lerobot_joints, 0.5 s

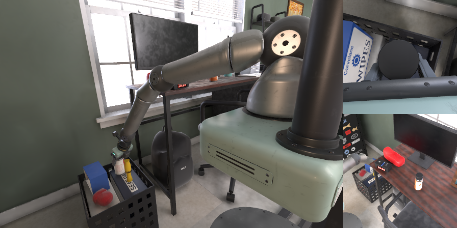R joints -19 96 4 49 -31 5 26, 720 256 365, 48 18 -86, 36 -93 0, 59. Torso joints 355. Base. Camera -128 449 872, 79 -54 -29, -58 -81 -6
{"j1.pos": -18.7, "j2.pos": 95.8, "j3.pos": 4.2, "j4.pos": 49.3, "j5.pos": -30.5, "j6.pos": 4.7, "j7.pos": 25.9, "grip.pos": 53, "t1.pos": 355.1, "forward.pos": 0.0, "left.pos": 0.0, "turn_left.pos": 0.0}

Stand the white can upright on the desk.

{"j1.pos": -20.1, "j2.pos": 80.4, "j3.pos": 0.9, "j4.pos": 67.1, "j5.pos": -28.3, "j6.pos": 1.7, "j7.pos": 27.6, "grip.pos": 44, "t1.pos": 355.3, "forward.pos": 0.0, "left.pos": 0.0, "turn_left.pos": 0.0}
